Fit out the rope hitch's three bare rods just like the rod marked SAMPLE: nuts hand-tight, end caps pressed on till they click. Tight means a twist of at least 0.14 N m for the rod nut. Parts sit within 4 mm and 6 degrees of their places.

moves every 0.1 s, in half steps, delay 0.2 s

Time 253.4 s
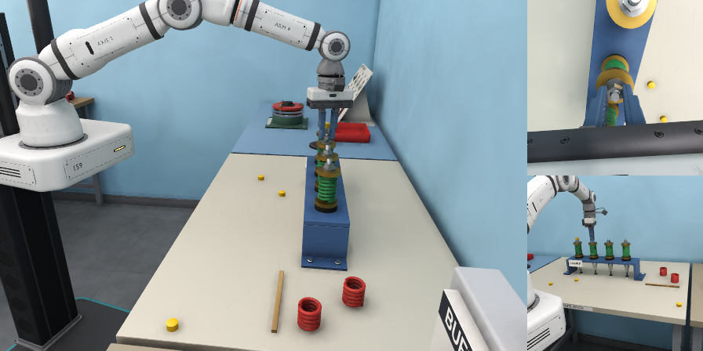C522 R542573501500600500400500496018e451494500

R500500500500614500500
R500500500500614500500
R500500500500614500500
R500500500500614500500
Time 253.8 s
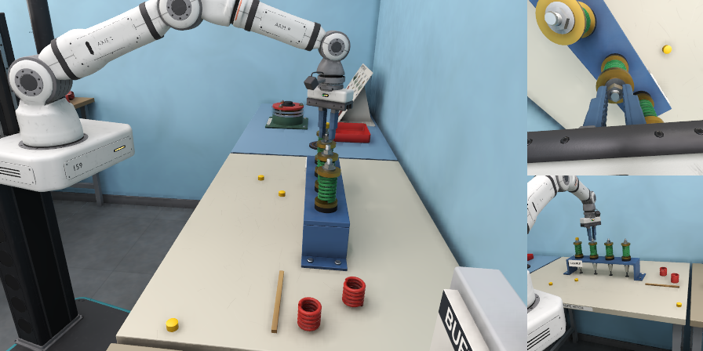C522 R542573501500600500428500569018e451494500

R500500500500612500500
R498500499500612500500
R498500499500614500500
R498500499499614502500
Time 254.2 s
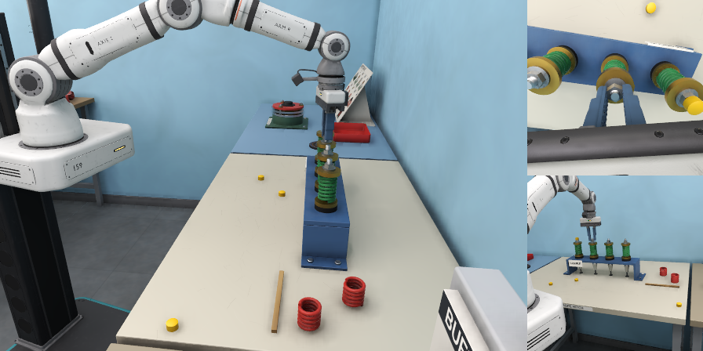C522 R542573501500600500499500600018e451494500

R498500499499614502500
R498500499500614500500
R498500499500614500500
R498500499500614500500
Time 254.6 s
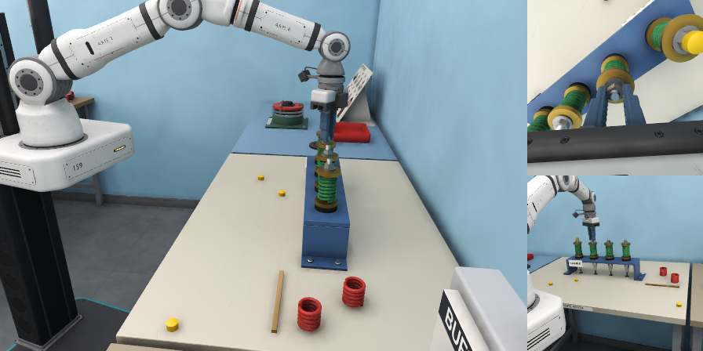C522 R542573501500600500571500570018e451494500

R498500499500614500500
R498500499500612500500
R498500499500612500500
R498500499500614500500
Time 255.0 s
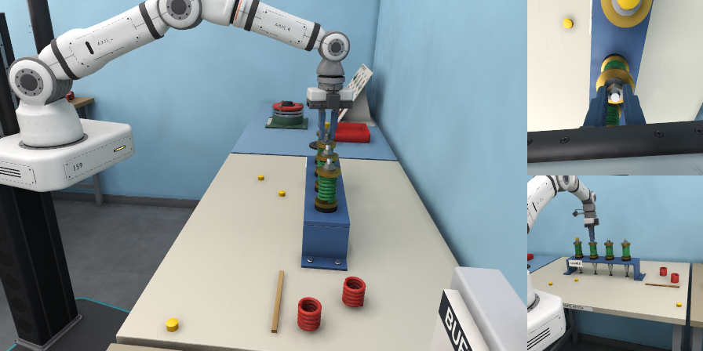C522 R542574501500600500600500497018e451494500

R498500499500614500500
R498500499499612502500
R500500500499602502500
R500500500500586500500
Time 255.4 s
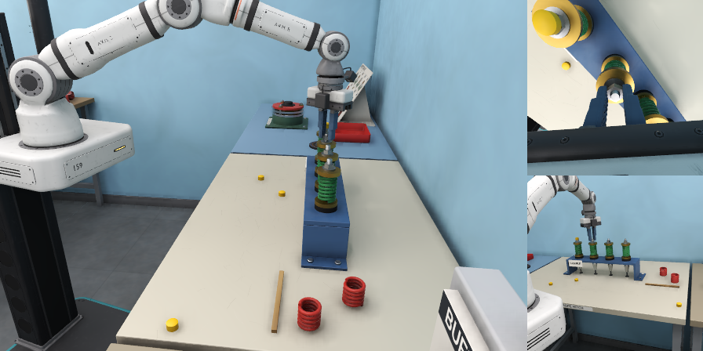C522 R542574501500600500568500427018e451494500

R500500500500554500500
hold
hold
hold
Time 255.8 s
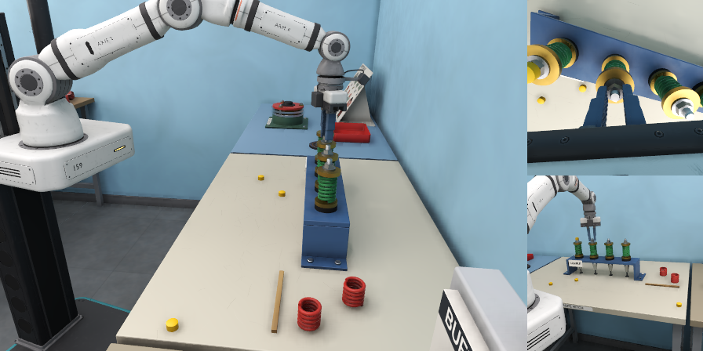C522 R542574501500600500524500403018e451494500

R500500500500500500515
R500500500500500500510
hold
hold
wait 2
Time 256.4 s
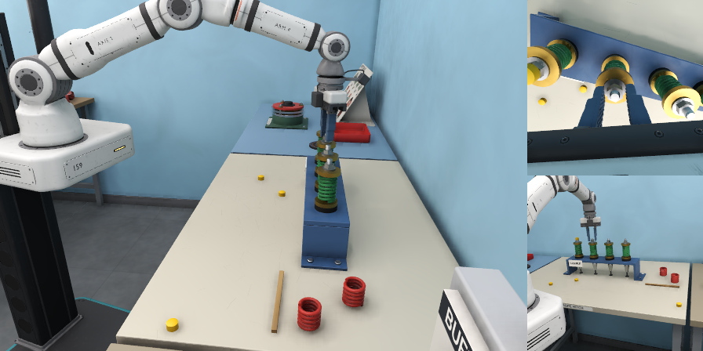C522 R542574501500600500523500403028e451494500

R498500499500484500500
R500498500500452500500
R500496500500422500500
R499498502500402500500
R499500502500394500500
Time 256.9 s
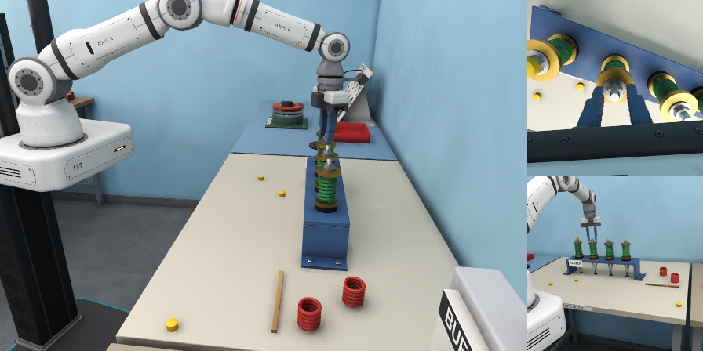C522 R542574501500600500537500407028e451494500

R500500500500390500500
R500498500500390500500
R498500499500390500500
R498500499500390500500
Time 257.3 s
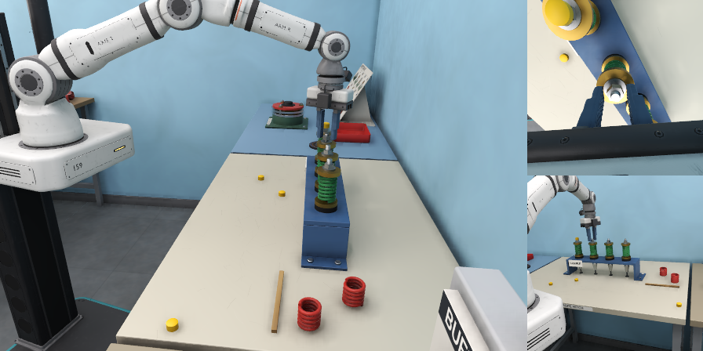C522 R542573501500600500589500455028e451494500

R500500500500390500500
R500498500500390500500
R500498500500390500500
R500498500500390500500
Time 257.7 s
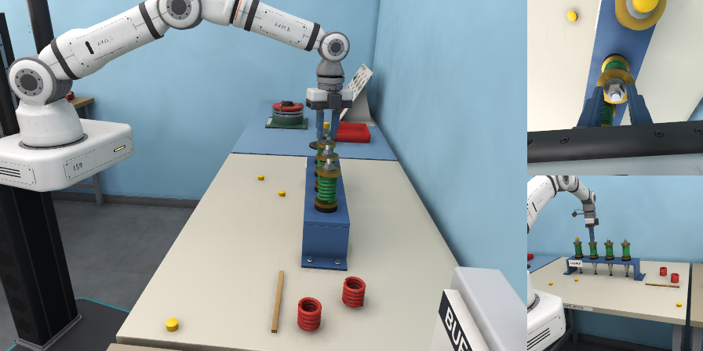C522 R542574501500600500595500530028e451494500

R500498500500390500500
R500500500499390502500
R500500500499392502500
R499500502500392500500
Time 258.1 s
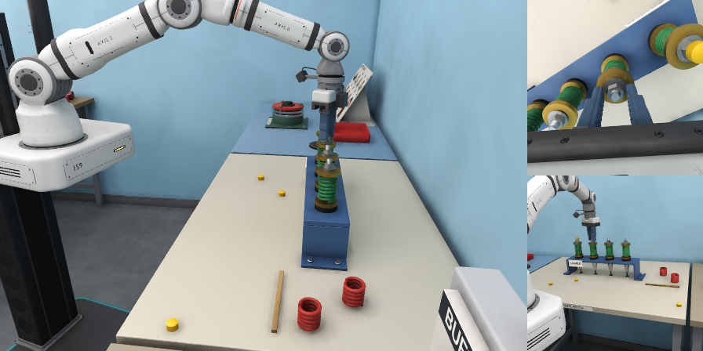C522 R542573501500600500547500588028e451494500

R497500501502390501500
R498498499500390500500
R501500498500390500500
R500500500500390500500
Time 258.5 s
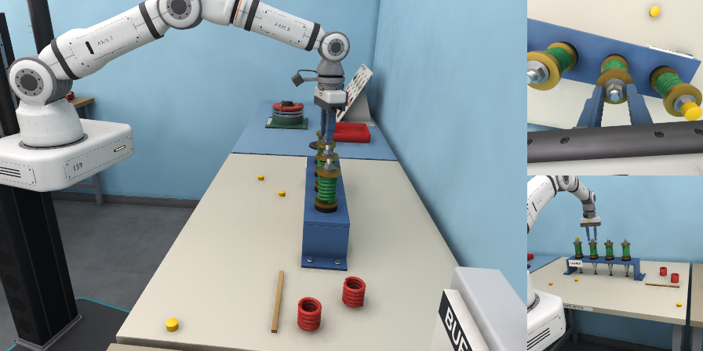C522 R542573501500600500472500596028e451494500

R500500500500390500500
R500498500500390500500
R499500502500390500500
R499500502500390500500
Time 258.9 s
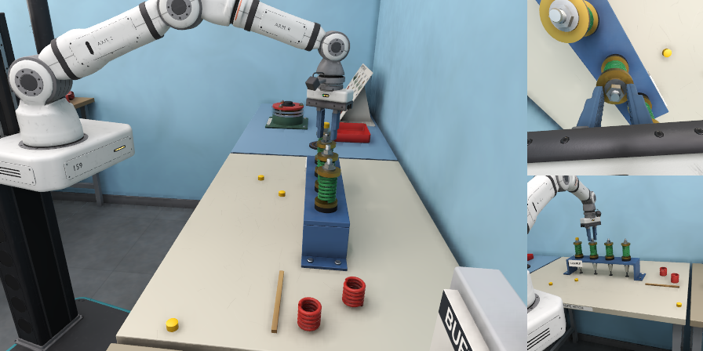C522 R542573501500600500413500549028e451494500

R500500500500390500500
R500498500500396500500
R498500499500406500500
R498500499500432500500
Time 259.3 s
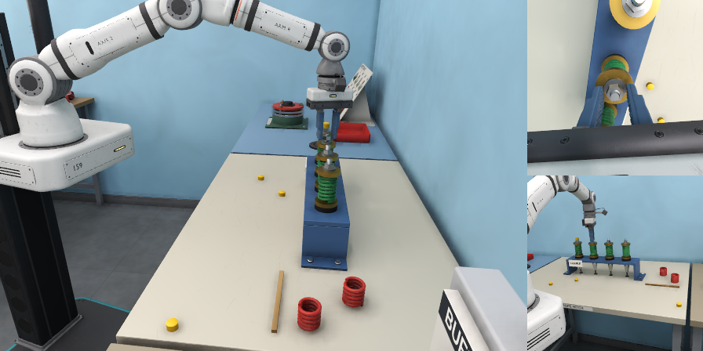C522 R542573501500600500404500474028e451494500

R500498500500466500500
hold
hold
R498500499500500500472
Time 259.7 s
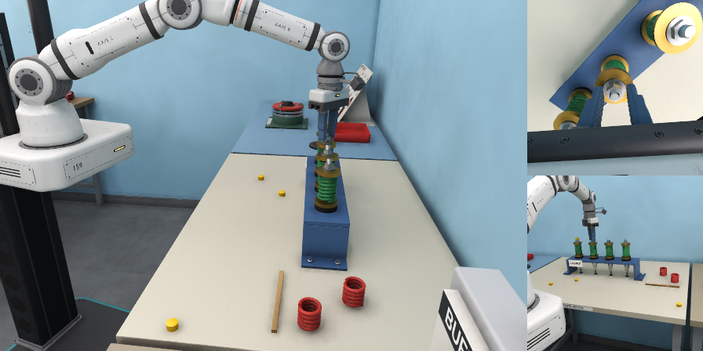C522 R542573501500600500427500431028e451494500

hold
R500500500
hold
hold
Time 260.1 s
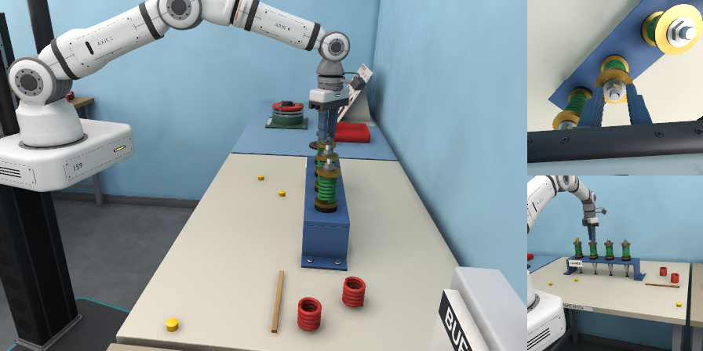C522 R542573501500600500428500431023e451494500

hold
R498500499500518500500
R498500499500550500500
R498500499500578500500
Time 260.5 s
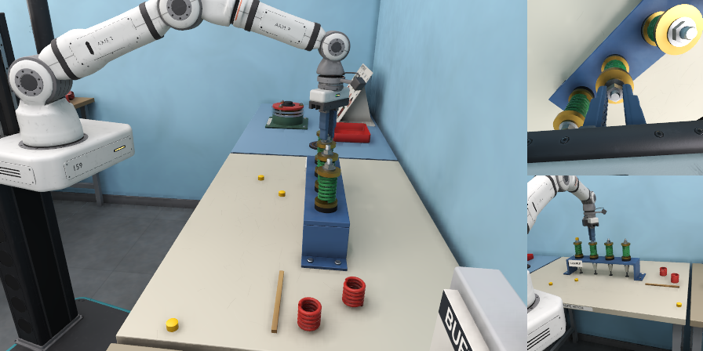C522 R542573501500600500427500431018e451494500

R498500499500598500500
R500500500500606500500
R500500500500610500500
R500500500500610500500
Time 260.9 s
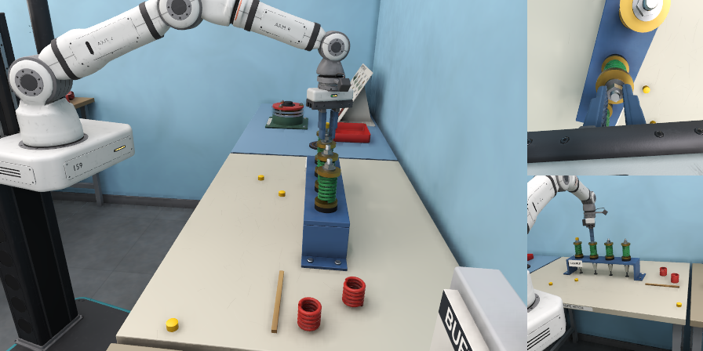C522 R542573501500600500402500482018e451494500

R500500500500610500500
R500500500500610500500
R500500500500610500500
R500500500500610500500
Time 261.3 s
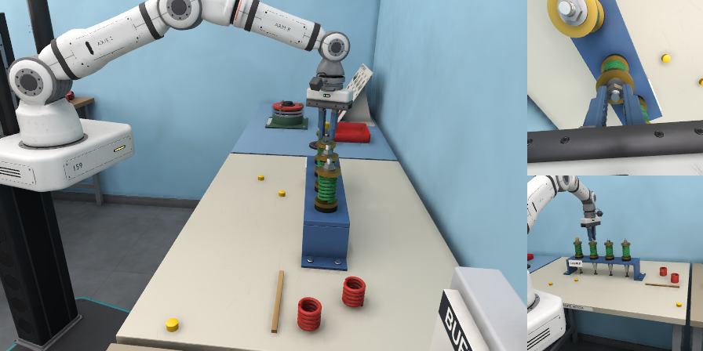C522 R542574501500600500417500556018e451494500

R500500500500610500500
R500500500500610500500
R500500500500610500500
R500500500500610500500
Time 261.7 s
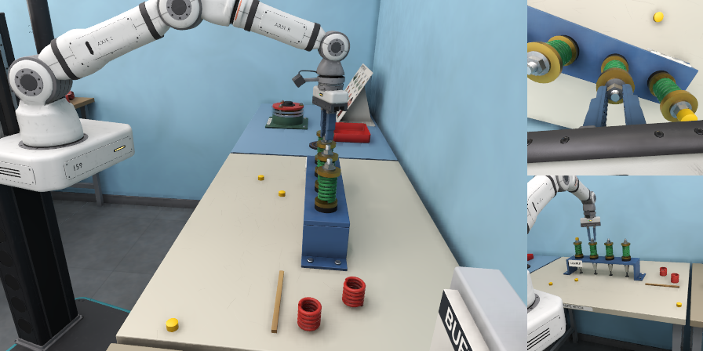C522 R542574501500600500480500598018e451494500

R500500500500610500500
R500500500500610500500
R500500500500610500500
R500500500500610500500
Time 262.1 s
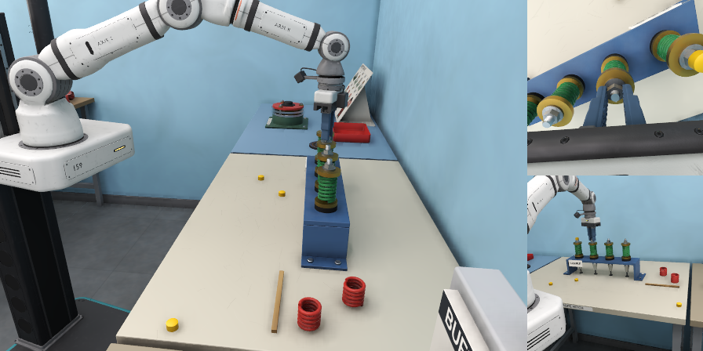C522 R542574501500600500554500584018e451494500

R498500499500610500500
R498500499500610500500
R498500499500610500500
R498500499500610500500
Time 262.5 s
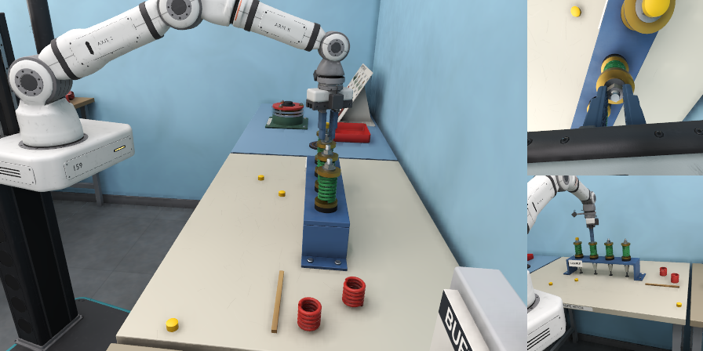C522 R542574501500600500598500522018e451494500

R498500499500610500500
R498500499500610500500
R498500499500610500500
R498500499500604500500
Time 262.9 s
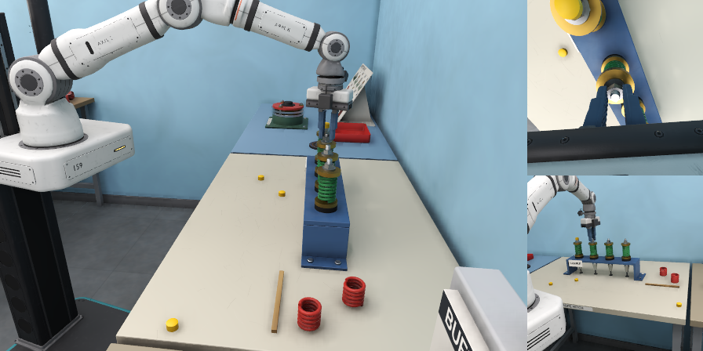C522 R542574501500600500585500447018e451494500

R498500499499594502500
R498500499499568502500
R498500499500534500500
R498500499500510500500
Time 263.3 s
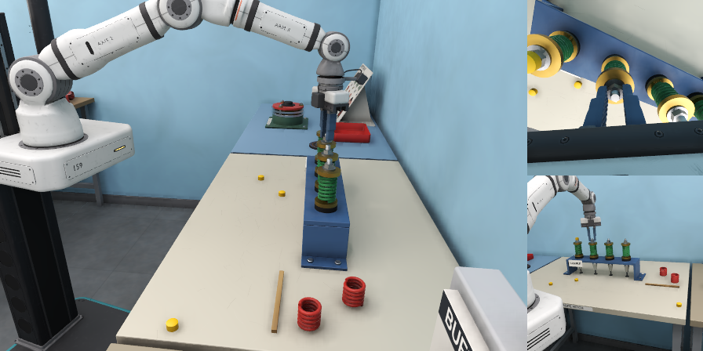C522 R542574501500600500531500405018e451494500

hold
hold
R498500499500500500514
R498500499500500500510
hold
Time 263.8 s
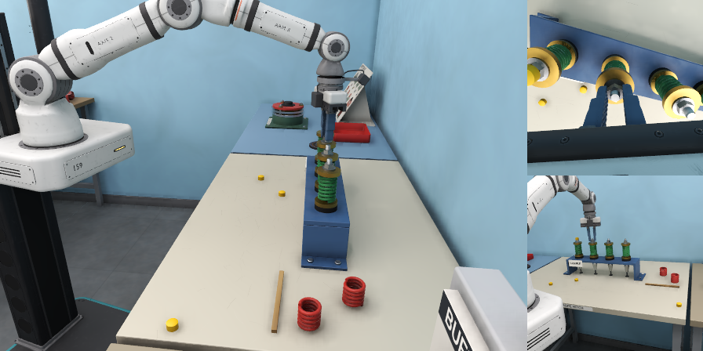C522 R542574501500600500523500403018e451494500

hold
R501498503500482500500
R499498502500450500500
R500500500500422500500
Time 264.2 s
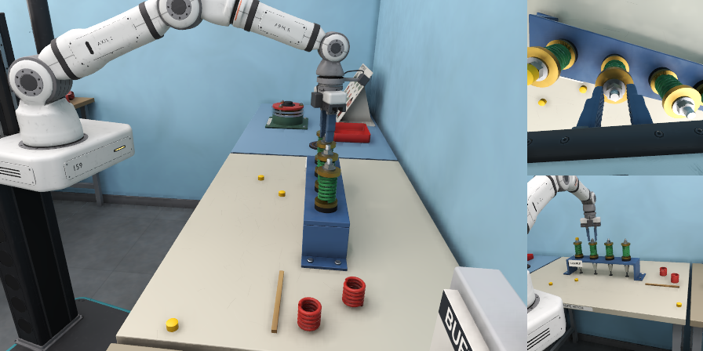C522 R542574501500600500523500403028e451494500

R500500500500402500500
R500500500500394500500
R500498500500390500500
R500498500500390500500
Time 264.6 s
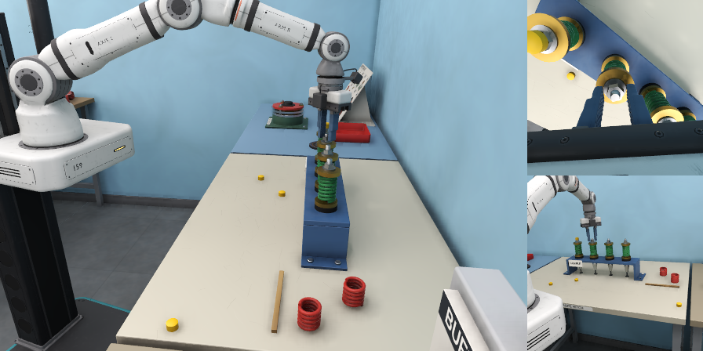C522 R542574501500600500565500424028e451494500

R500498500500390500500
R498500499500390500500
R498500499500390500500
R500500500500390500500
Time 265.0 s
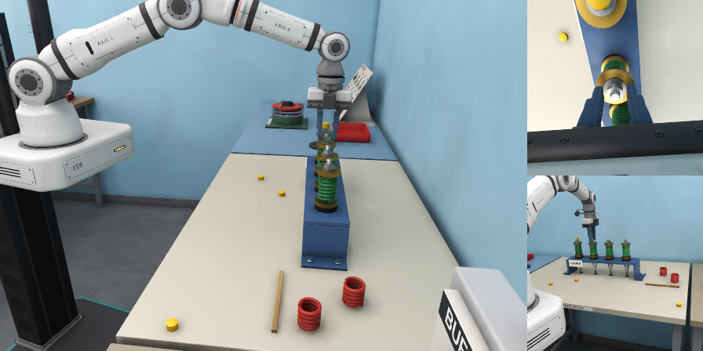C522 R542574501500600500600500492028e451494500

R500500500500390500500
R499500502499390502500
R499498502499392502500
R500498500500392500500
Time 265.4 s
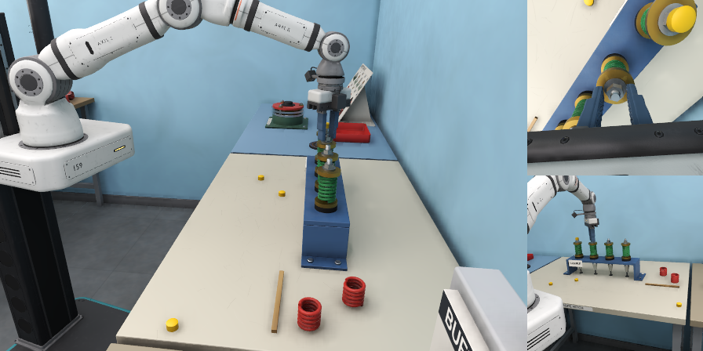C522 R542574501500600500577500564028e451494500

R500500500500390500500
R498500499500390500500
R500500500500390500500
R500500500500390500500
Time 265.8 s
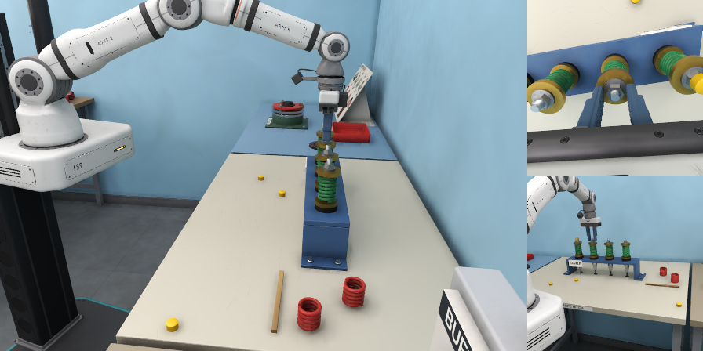C522 R542574501500600500511500599028e451494500

R500498500500390500500
R500498500500390500500
R500498500500390500500
R498500499500390500500
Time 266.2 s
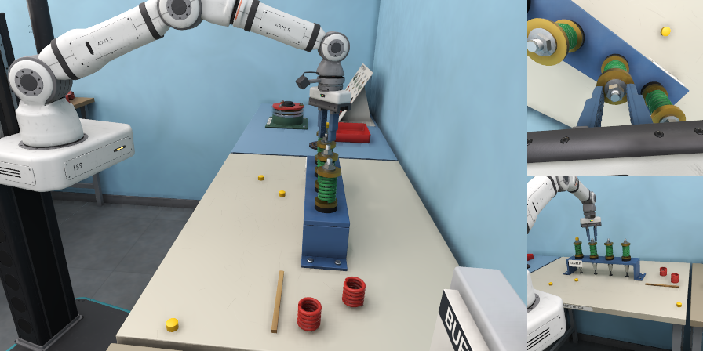C522 R542574501500600500438500578028e451494500

R498500499500390500500
R500500500500390500500
R500500500500390500500
R499500502500396500500
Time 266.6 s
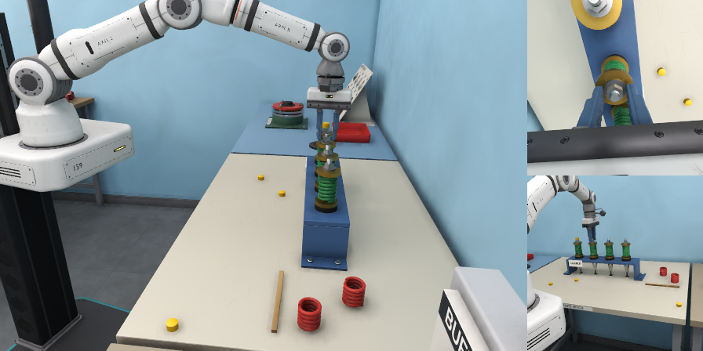C522 R542574501500600500401500512028e451494500

R499500502500406500500
R500498500500432500500
R500500500500466500500
hold
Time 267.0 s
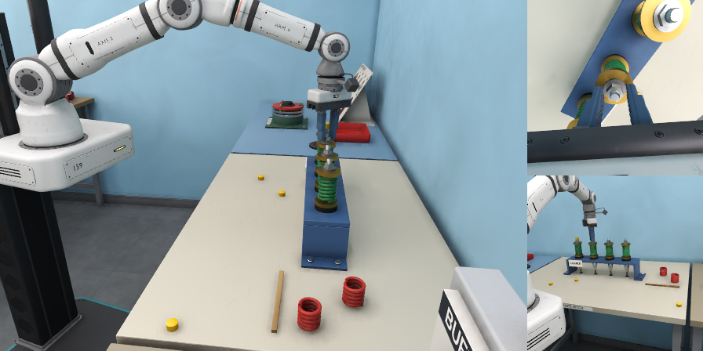C522 R542574501500600500418500443028e451494500

hold
R500498500500500500472
hold
hold
hold
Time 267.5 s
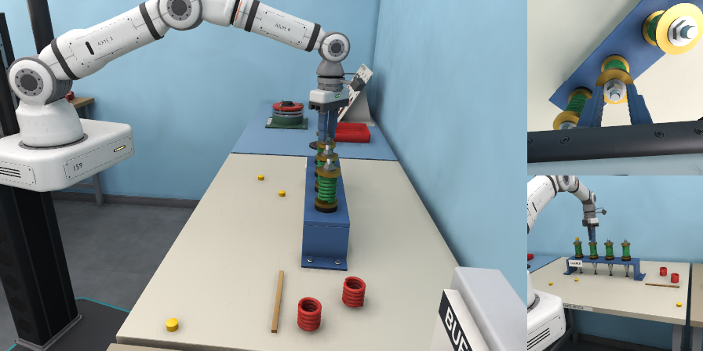C522 R542574501500600500427500431028e451494500

hold
hold
R498500499500518500500
R498500499500550500500
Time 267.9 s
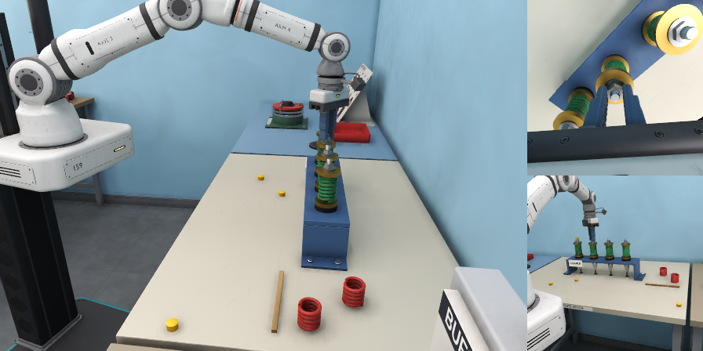C522 R542574501500600500427500431019e451494500

R498500499500578500500
R498500499500598500500
R500500500500606500500
R500500500500610500500
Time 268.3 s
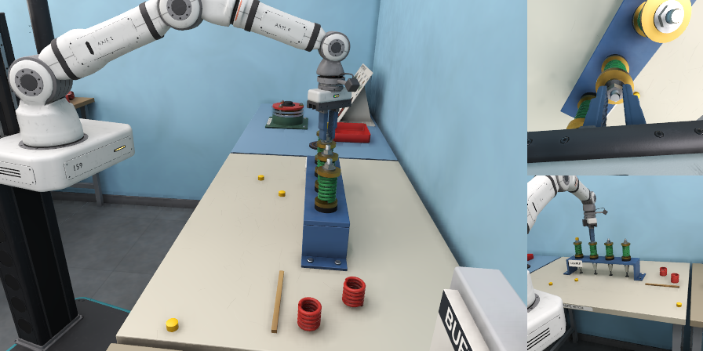C522 R542574501500600500410500456018e451494500

R500500500500610500500
R500500500500610500500
R500500500500610500500
R500500500500610500500
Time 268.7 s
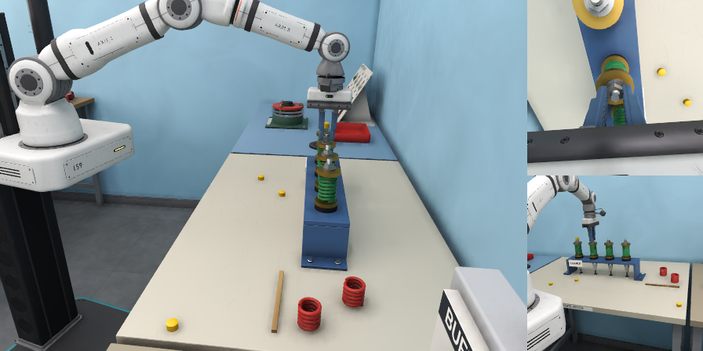C522 R542574501500600500405500530018e451494500

R500500500500610500500
R500500500500610500500
R500500500500610500500
R500500500500608500500
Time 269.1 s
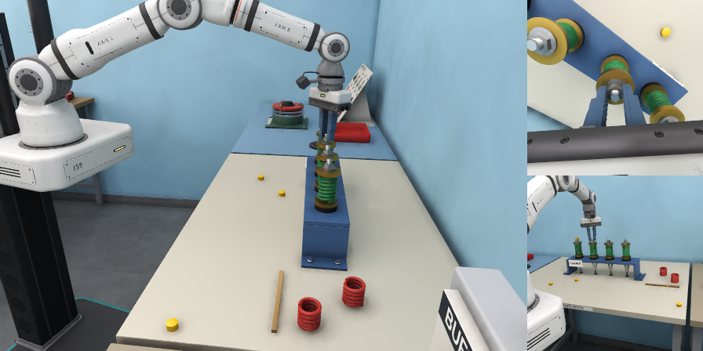C522 R542574501500600500453500588018e451494500

R500500500500608500500
R500500500500610500500
R500500500500610500500
R500500500500610500500
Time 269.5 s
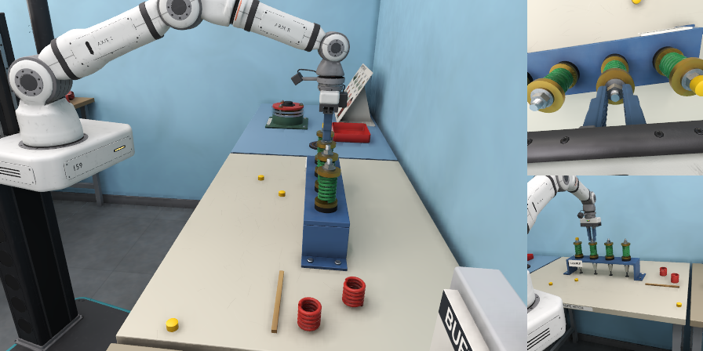C522 R542574501500600500528500596018e451494500

R500500500500610500500
R500500500500610500500
R498500499500610500500
R498500499500610500500
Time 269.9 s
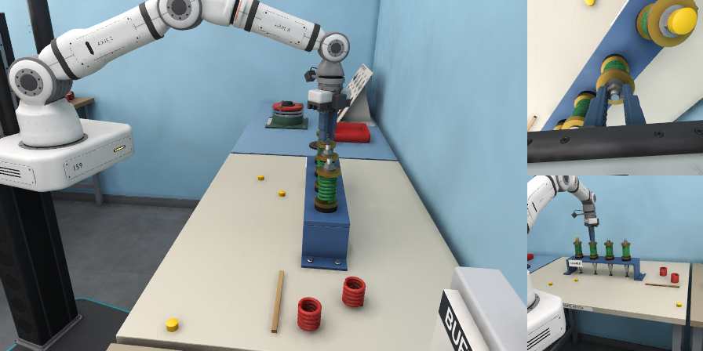C522 R542574501500600500587500549018e451494500

R498500499500610500500
R498500499500610500500
R498500499500610500500
R498500499500610500500
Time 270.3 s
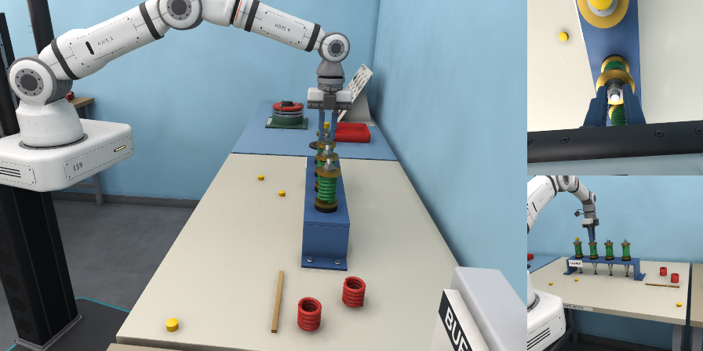C522 R542574501500600500597500474018e451494500

R498500499500604500500
R498500499500594500500
R498500499500568500500
R498500499500534500500
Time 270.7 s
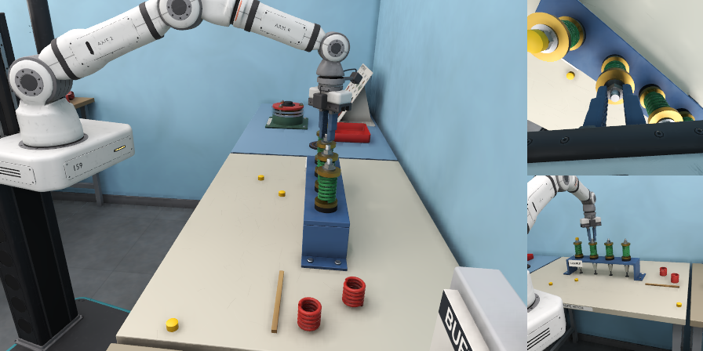C522 R542574501500600500552500415018e451494500

hold
hold
R498500499500500500514
R498500499500500500510
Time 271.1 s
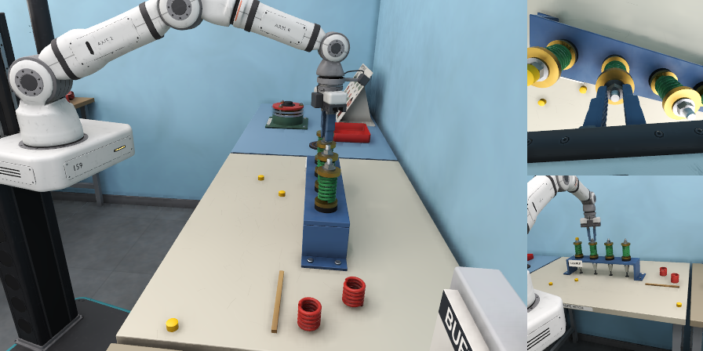C522 R542574501500600500523500403018e451494500

hold
hold
R499498502500494500500
R499498502500468500500
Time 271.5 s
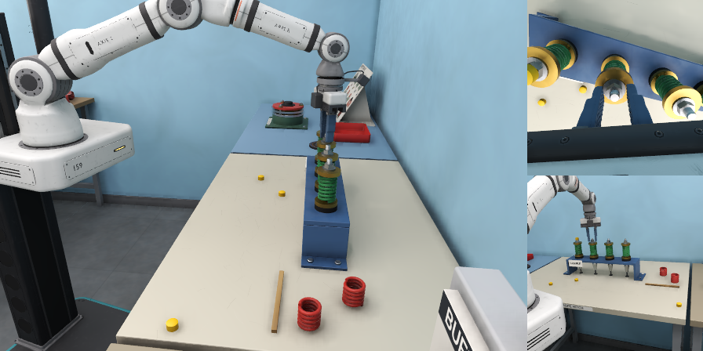C522 R542574501500600500523500403028e451494500

R500500500500436500500
R500500500500410500500
R500500500500396500500
R500498500500392500500
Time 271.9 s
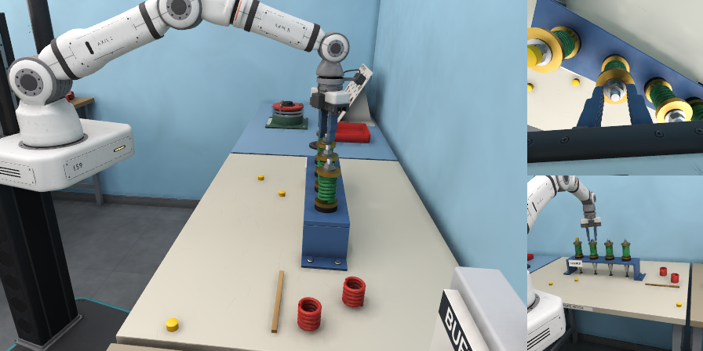C522 R542574501500600500551500414028e451494500

R500498500500390500500
R500500500500390500500
R500500500500390500500
R500500500500390500500
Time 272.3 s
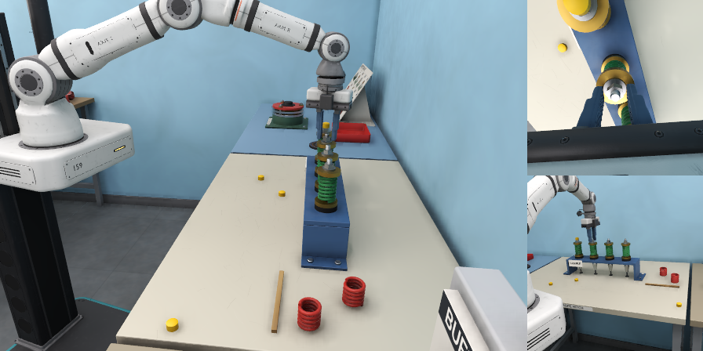C522 R542574501500600500596500473028e451494500

R500500500500390500500
R500500500500390500500
R497500501500390500500
R497498501499390502500
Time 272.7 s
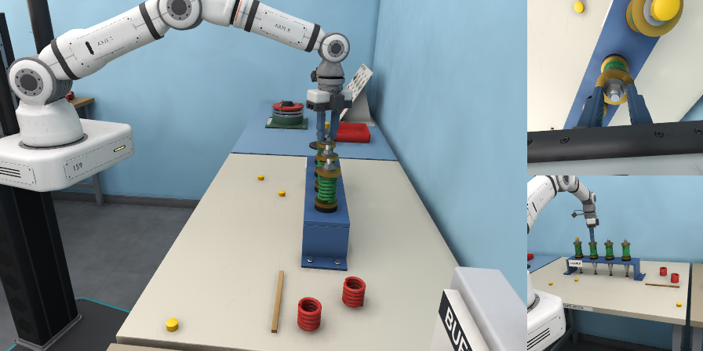C522 R542574501500600500588500548028e451494500

R500498500499390502500
R500500500500390500500
R500502500500390500500
R498498499500390500500
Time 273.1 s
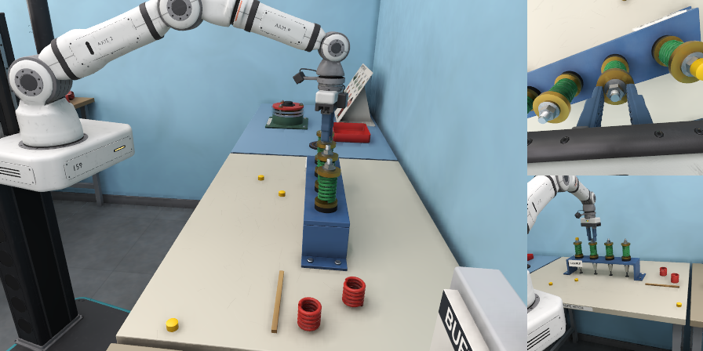C522 R542574501500600500529500596028e451494500

R500498500500390500500
R500500500500392500500
R500500500500392500500
R500500500500390500500
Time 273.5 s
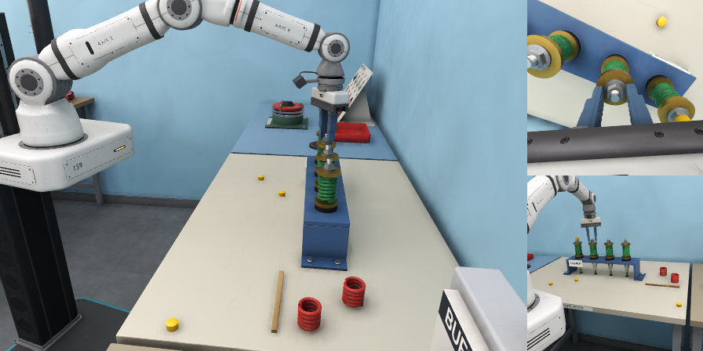C522 R542574501500600500454500589028e451494500

R500498500500390500500
R500498500500390500500
R499498502500390500500
R499500502500390500500
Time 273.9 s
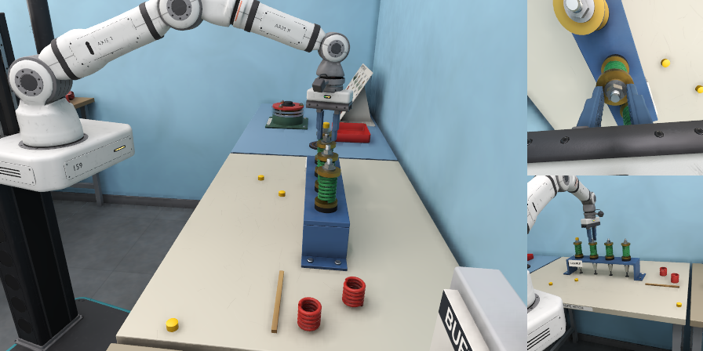C522 R542574501500600500405500531028e451494500

R498500499500392500500
R498500499500400500500
R500500500500416500500
R500500500500450500500
